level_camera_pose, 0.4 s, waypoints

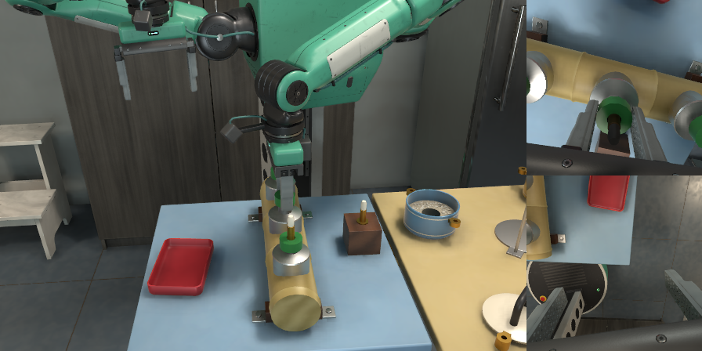R -201 316 893, 0 100 0, -96 0 -27, 110. L 21 483 769, 0 100 0, -12 0 99, 36. Camera 627, -2 49 87, 100 4 0
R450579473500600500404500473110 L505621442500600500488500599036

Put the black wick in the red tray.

L505619442500600500483500598026
